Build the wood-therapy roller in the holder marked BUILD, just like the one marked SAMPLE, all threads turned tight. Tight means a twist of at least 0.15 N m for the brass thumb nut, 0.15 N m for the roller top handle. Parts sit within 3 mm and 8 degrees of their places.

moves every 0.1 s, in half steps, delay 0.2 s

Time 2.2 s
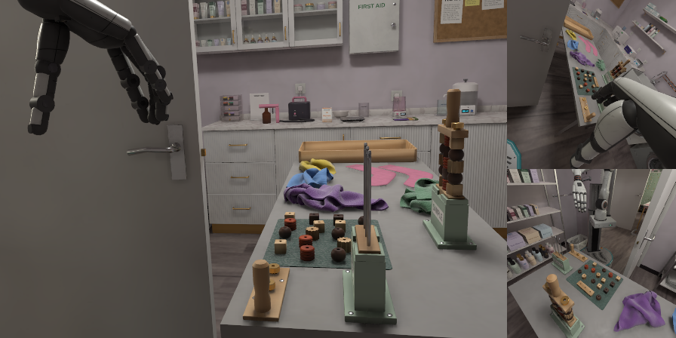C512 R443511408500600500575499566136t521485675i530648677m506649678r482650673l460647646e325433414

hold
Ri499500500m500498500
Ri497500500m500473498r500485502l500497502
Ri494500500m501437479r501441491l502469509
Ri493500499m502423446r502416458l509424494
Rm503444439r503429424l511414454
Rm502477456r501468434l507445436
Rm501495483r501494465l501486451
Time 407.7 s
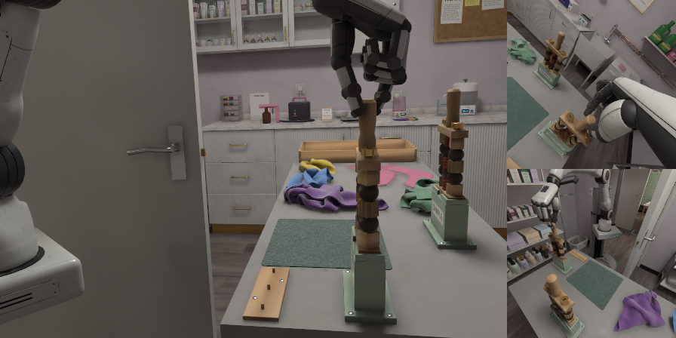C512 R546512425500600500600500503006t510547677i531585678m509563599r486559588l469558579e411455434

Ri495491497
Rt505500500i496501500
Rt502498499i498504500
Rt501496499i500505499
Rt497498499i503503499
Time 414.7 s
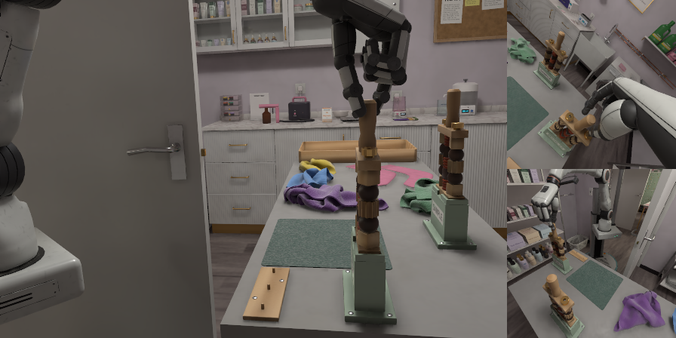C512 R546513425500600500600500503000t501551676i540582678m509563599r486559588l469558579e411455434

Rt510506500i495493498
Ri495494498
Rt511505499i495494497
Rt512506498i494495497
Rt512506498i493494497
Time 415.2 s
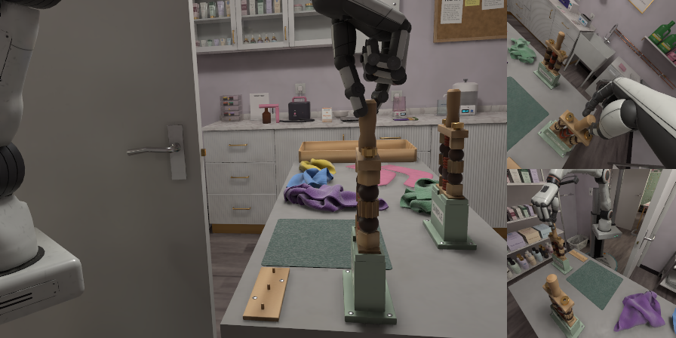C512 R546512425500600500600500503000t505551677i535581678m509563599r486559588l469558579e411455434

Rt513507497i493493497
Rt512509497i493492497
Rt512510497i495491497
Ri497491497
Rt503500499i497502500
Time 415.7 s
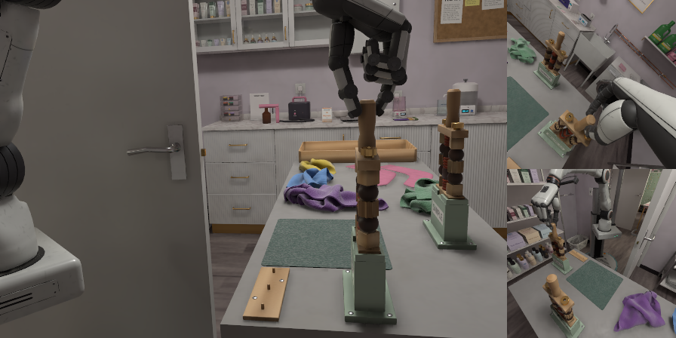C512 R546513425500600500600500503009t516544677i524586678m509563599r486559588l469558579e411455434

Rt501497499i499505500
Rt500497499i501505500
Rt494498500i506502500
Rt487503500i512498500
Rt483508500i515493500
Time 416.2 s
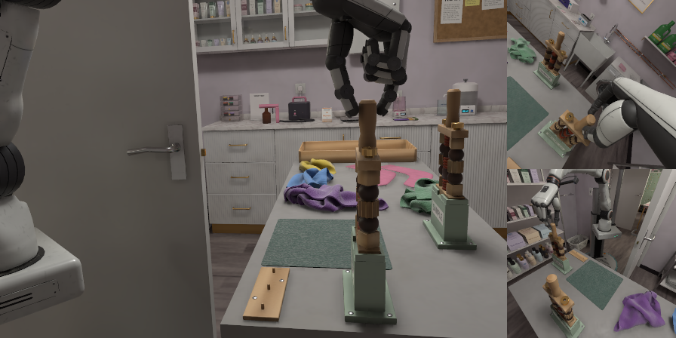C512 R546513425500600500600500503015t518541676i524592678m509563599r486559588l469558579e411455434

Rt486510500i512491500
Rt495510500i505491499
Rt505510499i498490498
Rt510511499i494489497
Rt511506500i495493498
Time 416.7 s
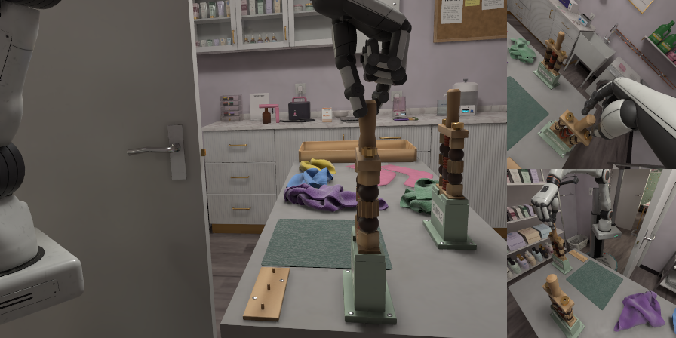C512 R546513425500600500600500503000t501553676i539580677m509563599r486559588l469558579e411455434

Ri495494498
Rt510505499
Rt511506498i494494497
Rt512506498i493494497
Rt513507498i493494497
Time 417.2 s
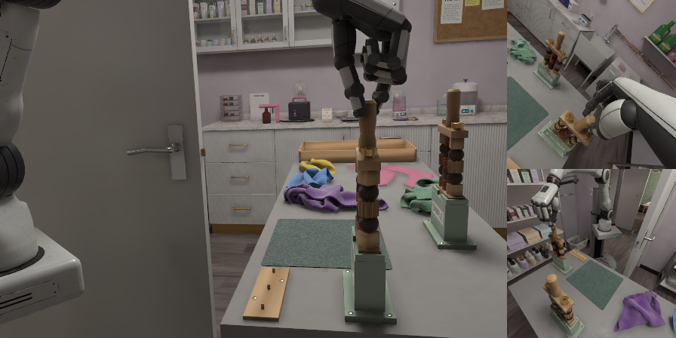C512 R546512425500600500600500503001t506550677i535582678m509563599r486559588l469558579e411455434

Rt513508497i493493496
Rt513510497i494492497
hold
Rt505500499i497501500
Rt503497499i499503499
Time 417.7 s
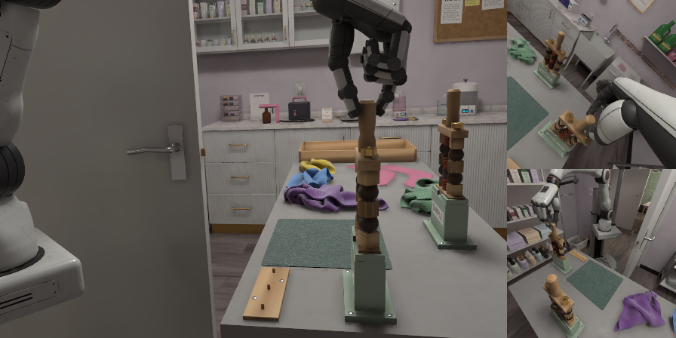C512 R546513425500600500600500503009t517545677i523588678m509563599r486559588l469558579e411455434

Rt501496499i499505499
Rt497498500i503503500
Rt490501500i510500500
Rt484506500i515494500
Rt484510500i514491500
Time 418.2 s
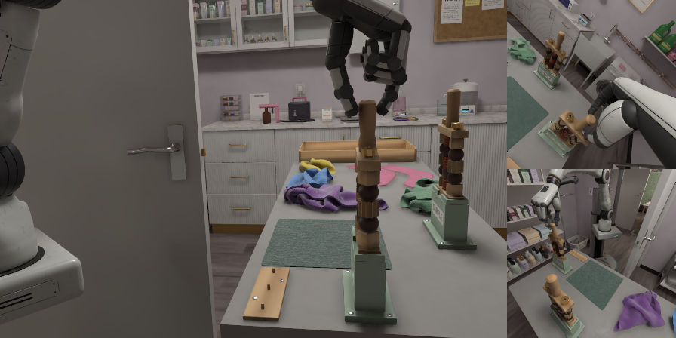C512 R546513425500600500600500503015t515541676i526592678m509563599r486559588l469558579e411455434

Rt491510500i508491500
Rt501510500i500491499
Rt508511499i495489497
Rt510510499i494489497
Rt510506500i495493499
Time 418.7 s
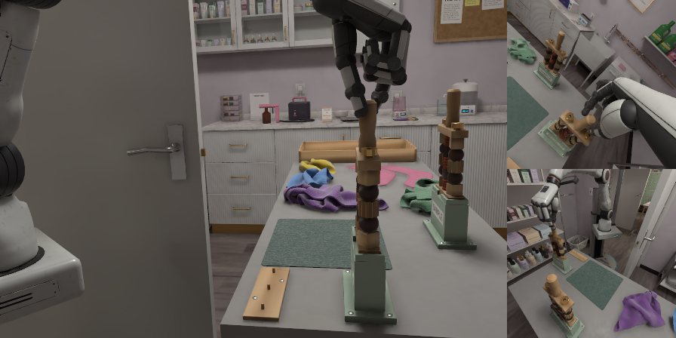C512 R546513425500600500600500503000t502554676i538580677m509563599r486559588l469558579e411455434

Rt510505500i495494498
Rt512505499i495494497
Rt512506498i494494496
Rt513506497i493494496
Rt514507497i493493497
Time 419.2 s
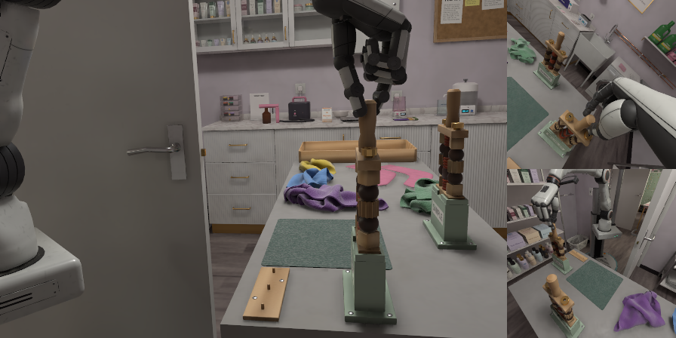C512 R546512425500600500600500503002t507550677i534583678m509563599r486559588l469558579e411455434

Rt513509497i493492497
Rt512511497i495492497
Ri497491497
Rt504499499i498503500
Rt501496499i499505500
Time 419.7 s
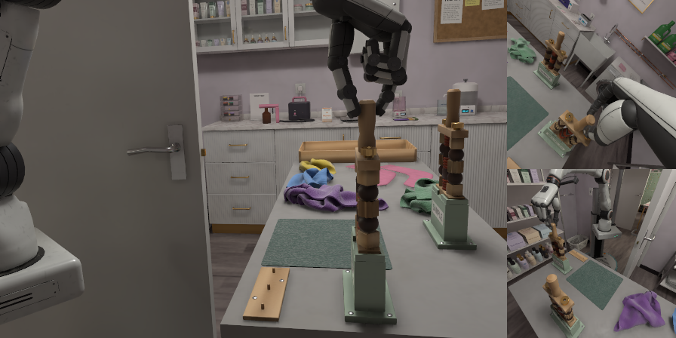C512 R546513425500600500600500503010t518544677i523587678m509563599r486559588l469558579e411455434

Rt499497499i501505500
Rt493499500i507501500
Rt486504500i513496500
Rt484509500i516492500
Rt488510500i511491500
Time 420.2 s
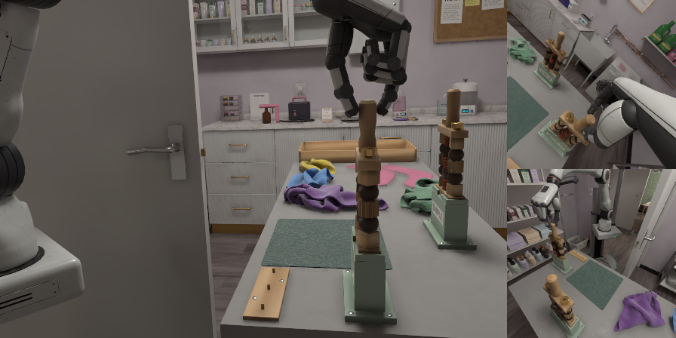C512 R546513425500600500600500503012t509543676i532590678m509563599r486559588l469558579e411455434

Rt497510500i504491499
Rt505510500i496490498
Rt510511499i494489497
Rt510506500i495493498
Ri496494498
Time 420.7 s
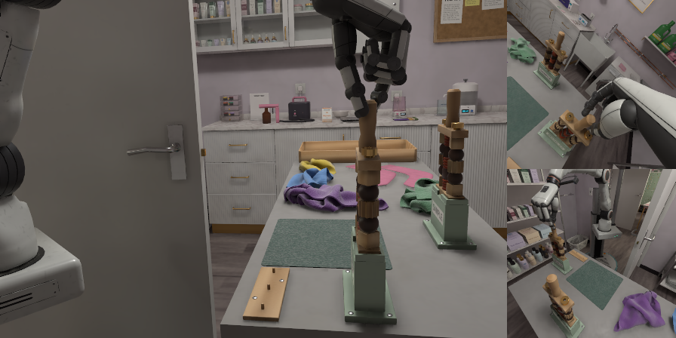C512 R546513425500600500600500503000t503554676i538580678m509563599r486559588l469558579e411455434

Rt511505499i495494497
Rt511505498i494494497
Rt513506498i493494497
Rt513507498i493494497
Rt513509497i493493497
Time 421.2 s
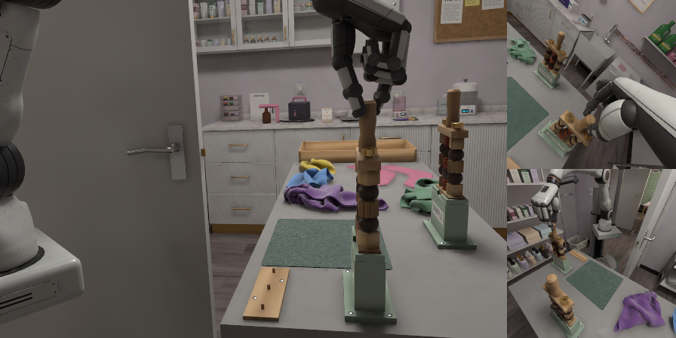C512 R546513425500600500600500503004t508548676i532583678m509563599r486559588l469558579e411455434

Rt513510497i494492497
hold
Rt505500500i497502500
Rt502498499i499504500
Rt501497499i500505500
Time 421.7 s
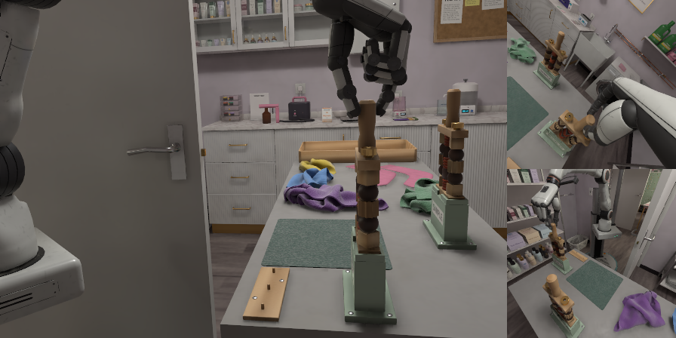C512 R546513425500600500600500503011t518544677i523588678m509563599r486559588l469558579e411455434

Rt496498499i504502499
Rt489501500i511498500
Rt483507500i515493500
Rt485510500i514491500
Rt493510500i506491499
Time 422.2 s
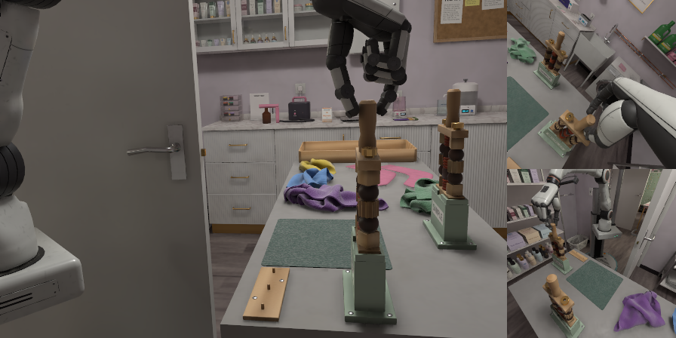C512 R546513425500600500600500503012t508543676i533589678m509563599r486559588l469558579e411455434

Rt503510500i499491499
Rt509511499i494489497
Rt511507500i495492498
hold
Rt510505500i495494498
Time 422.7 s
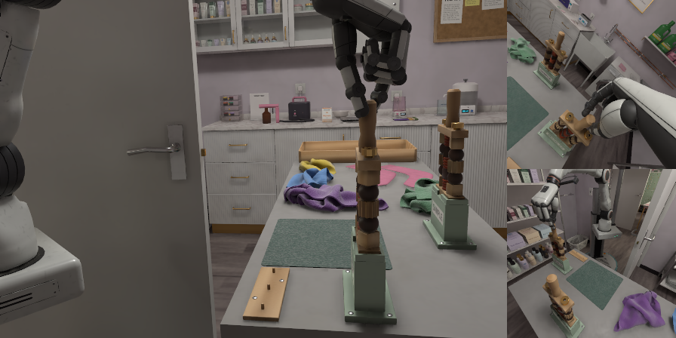C512 R546513425500600500600500503000t503554676i537580678m509563599r486559588l469558579e411455434

Rt511505498i494494497
Rt512505498i493494497
R496500500t514506497i493494496
Rt514508497i493493496
Rt514510497i494492497
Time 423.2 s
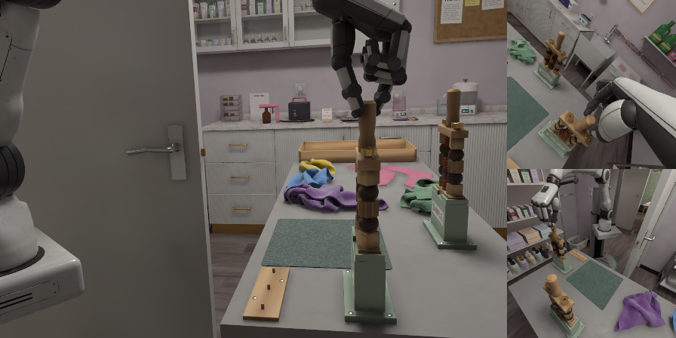C512 R546513425500600500600500503005t508547676i531584678m509563599r486559588l469558579e411455434

Rt512511497i495491497
Rt505501499i496501500
R498498502t502499499i498503500
Rt501497499i500505500
Rt498498500i502503500
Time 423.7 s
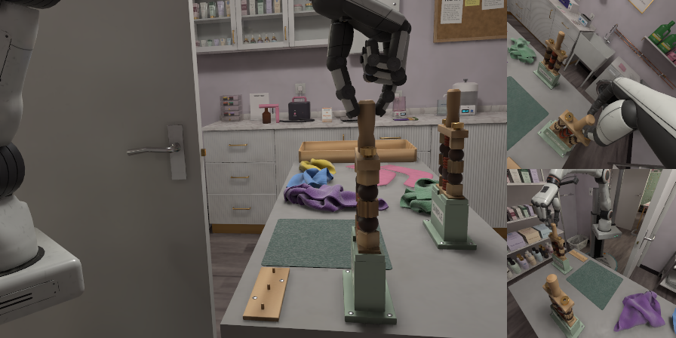C512 R546513425500600500600500503012t519543676i522589678m509563599r486559588l469558579e411455434

Rt491500500i508500500
Rt485505500i514495500
Rt484509500i516492500
Rt490510500i510491499
Rt499510500i502491499
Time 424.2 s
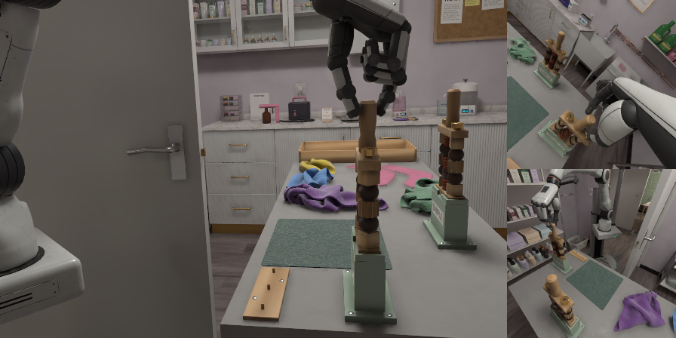C512 R546513425500600500600500503009t505545676i537587678m509563599r486559588l469558579e411455434

Rt506511499i495490498
Rt509510499i493489497
Rt510506500i495493498
Rt511505500i496494498
Rt512505499i495494497
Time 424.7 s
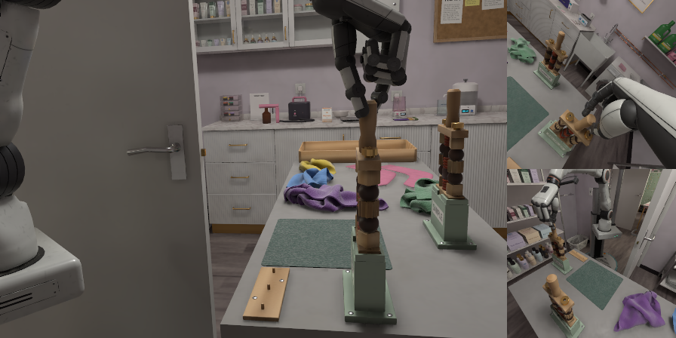C512 R546513425500600500600500503000t502553676i537580678m509563599r486559588l469558579e411455434

Rt512505498i494494497
Rt513506498i493494497
Rt514508498i493493497
Rt513509497i493492497
Rt511511497i494491497
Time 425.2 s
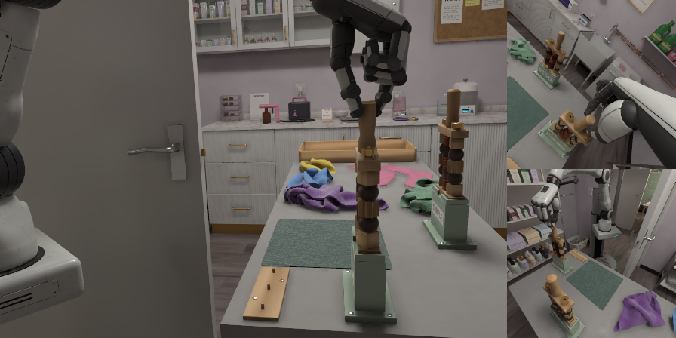C512 R546513425500600500600500503007t511546677i530586678m509563599r486559588l469558579e411455434

Rt510511497
Rt505499500i497503500
Rt505496500i499505500
Rt503497499i500505499
Rt495499499i505502499
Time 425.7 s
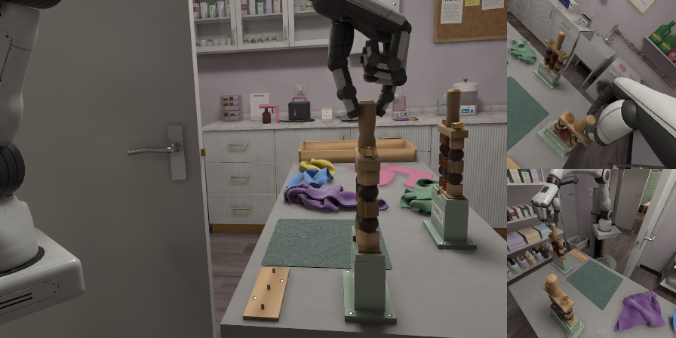C512 R546513425500600500600500503013t518543677i522590678m509563599r486559588l469558579e411455434

Rt487503500i512498500
Rt483508500i515493500
Rt486509500i513491500
Rt495510500i505491500
Rt505510500i498490499
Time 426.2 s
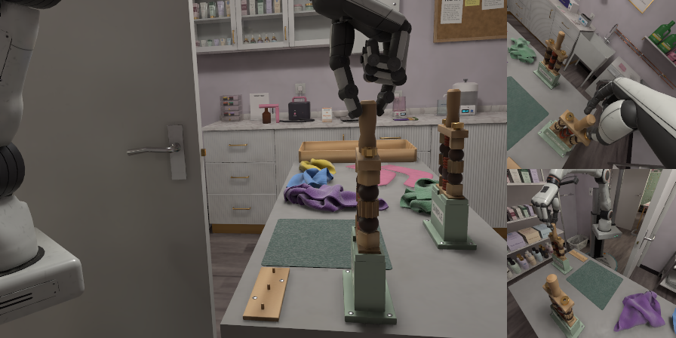C512 R546513425500600500600500503006t501547676i539585678m509563599r486559588l469558579e411455434

Rt510511499i494489497
Rt511506500i495493498
Ri495494498
Rt511505499i495494497
Rt512505499i494494497
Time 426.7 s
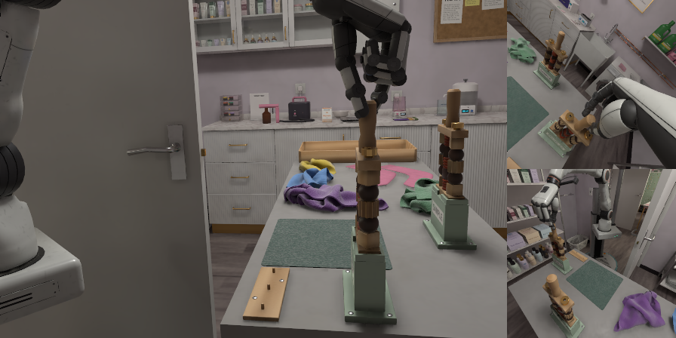C512 R546513425500600500600500503000t503553676i537580678m509563599r486559588l469558579e411455434

Rt514505498i494495497
Rt515505498i493495497
Rt517506498i493494497
Rt517508498i493493497
Rt515510498i495492497
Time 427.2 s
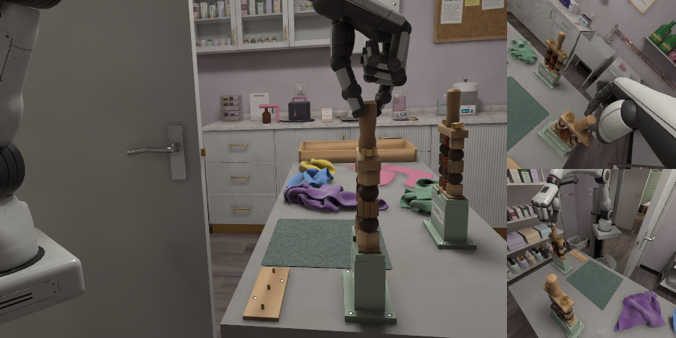C512 R546513425500600500600500503005t508547676i528585678m509563599r486559588l469558579e411455434

Rt509509497
Rt506503499i500497499
Rt505495500i500504500
Rt504493501i500507501
R496498506
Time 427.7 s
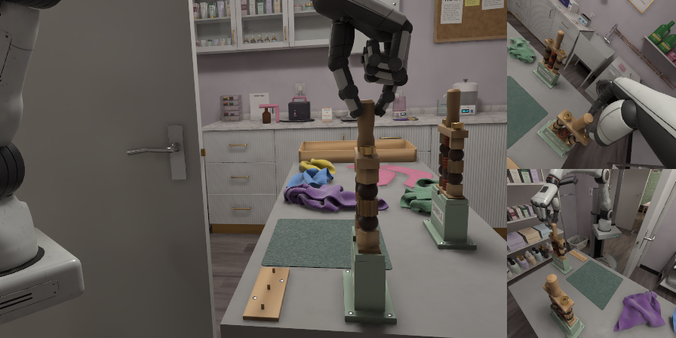C512 R546513424500600500600500503008t516546676i523587677m509563599r486559588l469558579e411455434

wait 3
Rm500500501
Rt502500500i499500500m499500503r500500503l500499502
hold
Rt502498500i499502500m499500503l500500502
R498496500t501494500i499506500m500500503r500499502l500500502
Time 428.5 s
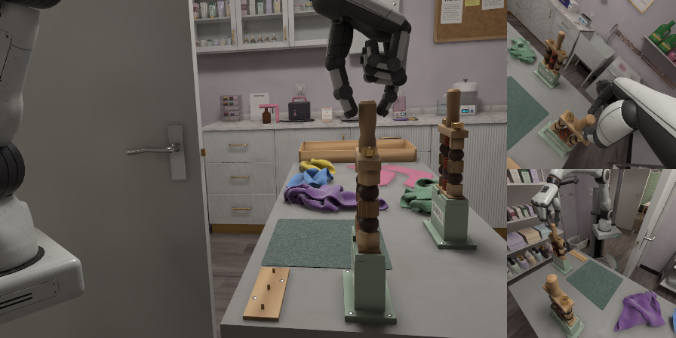C512 R546513425500600500600500503016t520540676i522593678m509563601r486559590l469557580e411455434

R498492500l500500502
R498478500500488500500m500499502r500499502
R498462498500472500500t500498500r500499502l501499501
R498460496500470500500m500499501l501499501
R498468496502476500500
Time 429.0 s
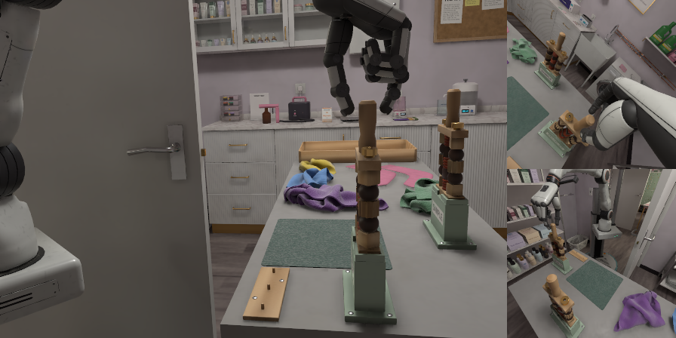C512 R546510425500600500600500509025t521535676i521598678m509562605r486558593l469557583e413456433

R498482498l501499501
R498492500502496500500
hold
hold
Ri500501500
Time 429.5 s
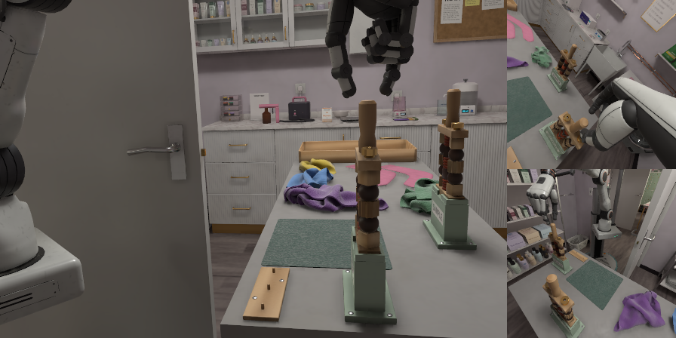C512 R546504425500600500597500524025t521534676i521598678m509562606r486557594l470555584e415458432

Rt500497501i500506501m500500503
Rt500483503i501517502m499500521
Rt500466502i503534502m497523554
Rt501461499i509540498m497565565
Rt501468496i508527497m498583546
Rt500482496i509516496m503561517
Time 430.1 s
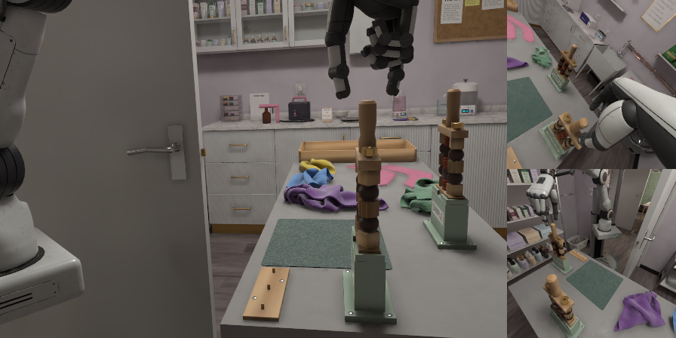C512 R546504425500600501597500524085t521502679i525633681m506585661r486557594l470555584e415458432

Rt500492498m503530501
Ri503504499
Rm501504500
Rt500508501i500492501m500495500
R496500500t500512501i500486501m500489500
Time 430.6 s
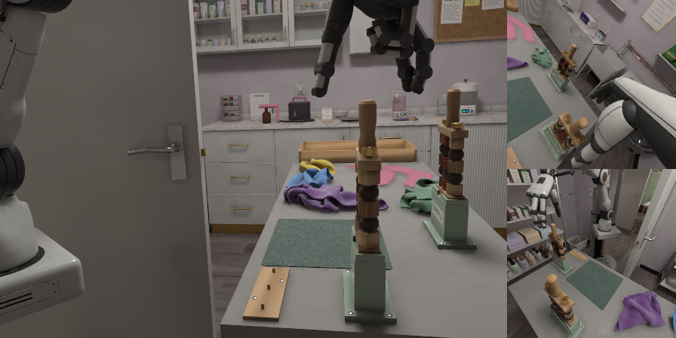C512 R546504425500600501597500524136t521484675i534649677m508649678r486557594l470555584e415458432

R496504500t500512501i500486501m500488500
R498506500t500512500i500488500m500488500
R498508500t500513500i500488500m500488500
R498510500t500512500i500488500m500488500
R496510500t500513500i500488500m500488500
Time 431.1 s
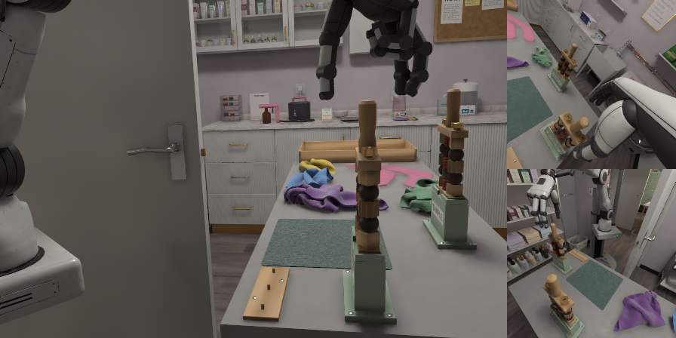C512 R546506425500600501597500524110t522501677i534630678m509634678r486557594l470555584e415457432

R496510500t500512500i500488500m500488500
R498510500t500511500i500488500m500488500
R498510500498500500500t500510500i500488500m500488500
R496510500t500509500i500488500m500488500
R496508502t500509500i500488500m500488500
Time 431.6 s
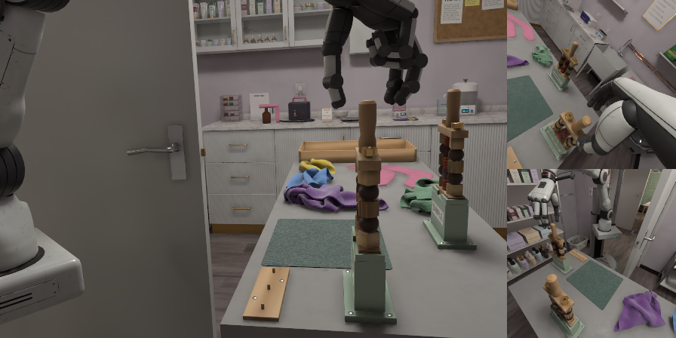C512 R546509424500600501597500524072t522520677i534611678m509614678r486557594l470555584e415457432

R498508502t500509500i500494500m500488500
R498508500t500509500i500495500m500495500
R498508500t500508500i500497500m500495500
R496504500t500503500i500497500
R496502500t500499500i500499500m501500500
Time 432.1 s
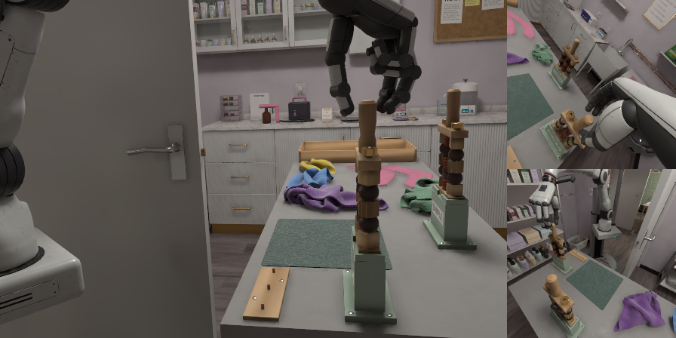C512 R546512424500600500597500524043t522534677i534597678m509598678r486557594l470555584e415457432

Rt500504499i500497499m500498499r500500499l500500499
Rt500502500i500499500m500499500r499500500l500500501
Rt500504500i500498500m500498500r499500499l500501500
Rt500508498i499496499m500496499r500501496l500501497
Rt499500500i500501500m500500501r500501500l501500500
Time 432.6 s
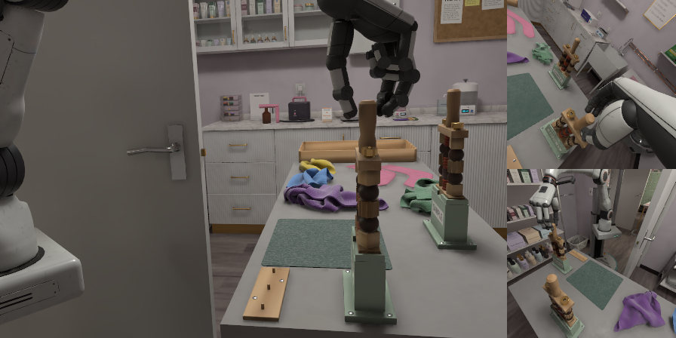C512 R546513424500600500597500524036t522538676i534594678m509596677r486557594l470555584e414457432

Rm500501500r500500501l500499501
R498498502t500498501i500499501m500499501
Rt500503500i500496500m500495500l500500501
R500498502t500504500i500495500
Rt500504500i500495500m500495500
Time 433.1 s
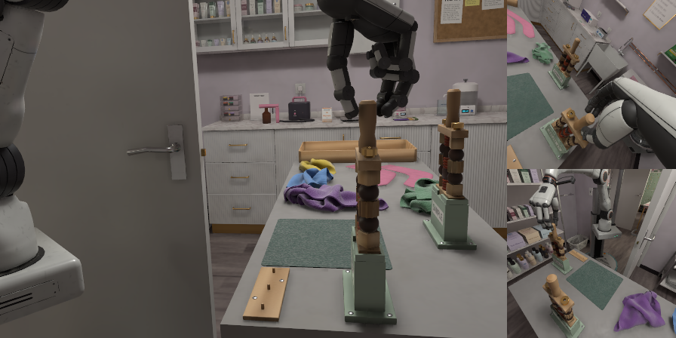C512 R546513424500600500597500524033t521539676i533593678m509594678r486557594l469555584e414457432

Rt500503500i500496500m500495500
R496496502t500498500i500495500m500495500
Ri500495500m500495500
Ri500499500m500495500
Ri500501500m500495500
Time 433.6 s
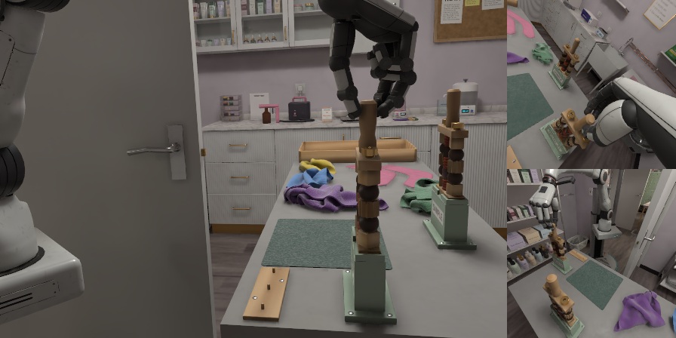C512 R546513425500600500597500524023t521542676i534586678m509585678r486557594l470555585e415457432

Rt500501500i500499500m500499500
Rt501515497i499491498m500494497r500500498l500500498
Rt502523494i498487496m499490495r500500496l501500496
Rt502520494i498490496m499491495r500500496l501501496
R498498500500504500500t502524492i498488495m499488494r500500496l501501496
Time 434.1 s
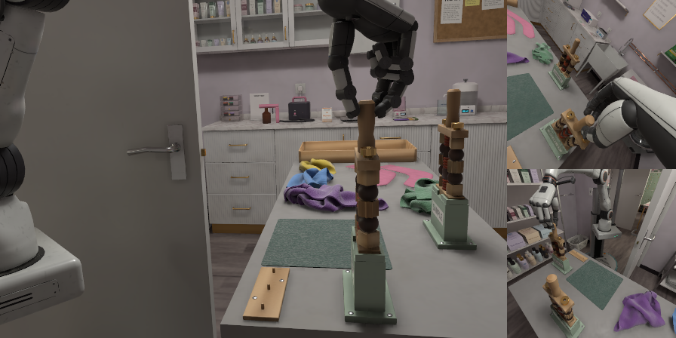C512 R546513425500600500597500524019t521542676i534583678m509582678r486557593l469556584e415457432

R498498500500514500500t503526492i498487495r500500496l501501496
R496496500500522498500i497485495m500487494r500501496
R496496500500526498500t503527491m500486494r500501496l500501497
R496496500500528500500t504529490i496484494m499485493r500501496l500501497
R496496500498528500500t506530490r500501496l500501497
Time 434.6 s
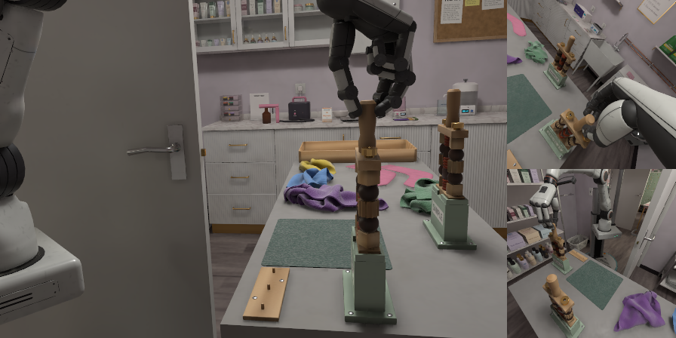C512 R546513425500600500599500512017t520544676i534583678m509581677r486557586l470557577e412456433

R496496500498526500500t508532489i496483494m499483492r500501496l500501497
R496498500498526500500t510536487i496482493m499481491
R496496500498528500500t512537486i496482493r499502498l500501498
R496496500498528500500
R498498500498528500500t513536486r499502499
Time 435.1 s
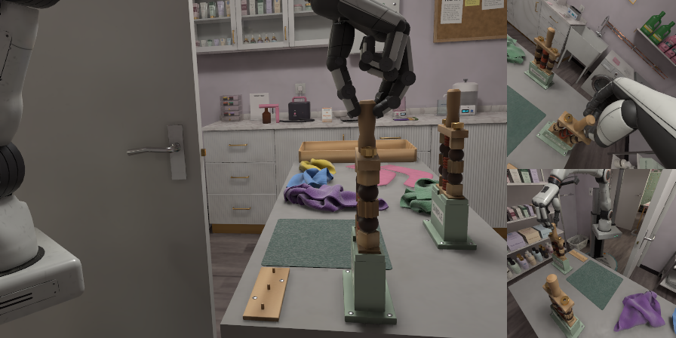C512 R546513425500600500599500487015t515545676i534581678m508582678r486558581l469559573e410455436

R498498500500530500500
R496496500500528500500
R496496498498520500500t516536486i496481492m501481490r500501499
R498498500500496500500
hold
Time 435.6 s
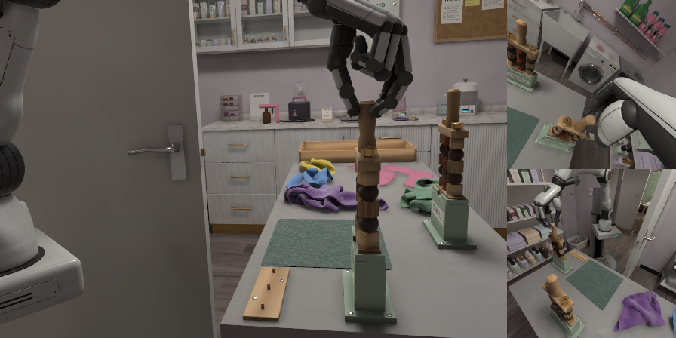C512 R546513425501600500592499462014t513546675i535581678m508582678r486560580l469559572e410455438

hold
Rt516536486i494481492m498480490
hold
Rt513527491i495485494m499485493
Rt505510498i498495498m500495498
Rt500499500i501500500m501501500
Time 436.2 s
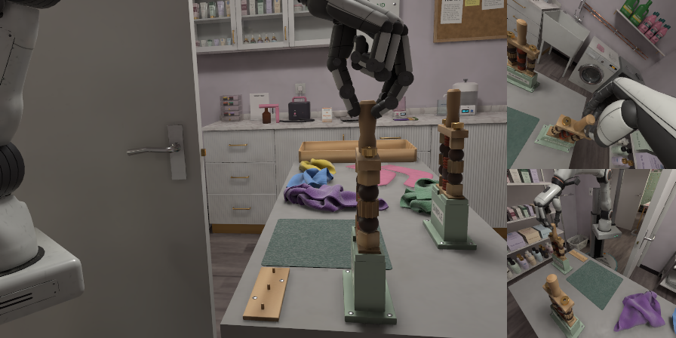C512 R546513425501600501594499467015t515546675i536581678m509582678r486561579l469559572e410455437

Rt500499500i500501500m501501500
Rt501498500i500502500m501502500
Rt501498500i500502500m500502500
Rt502495500i500507500m500507500r500499502l500499502
Rt504490500i501514499m499514499r500496504
Rt504487501i498517500m499519499r500497509l501497507
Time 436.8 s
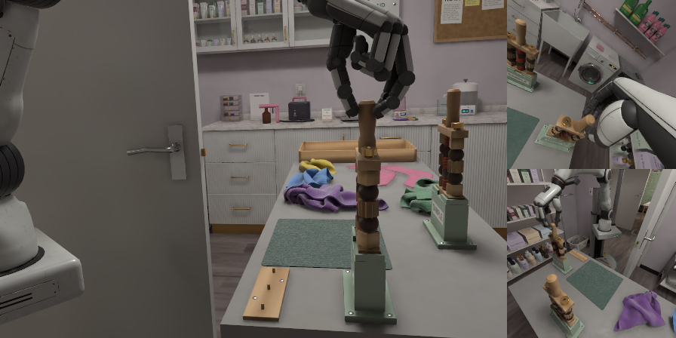C512 R546513425501600501594500466022t515542676i536585678m510586678r486561579l469559572e410455438

Rt504492501m500512500r500499506l501499504
Rm500504500r500500504l501498508
Rt502501500i499501500r500500503
R496492500t501501500m500499500l501499506
R496468500r500500503
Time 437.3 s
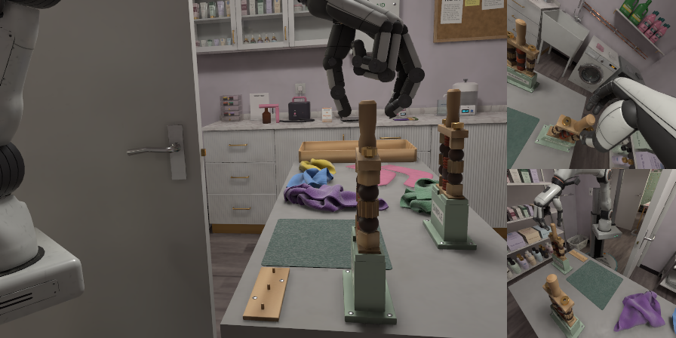C512 R546513425501600501594500466052t521530677i534602678m509603678r486557588l469556580e410455438

R496442500r500500503
R486428501r500500503
R468434500
R438454501
R412476501r500500501
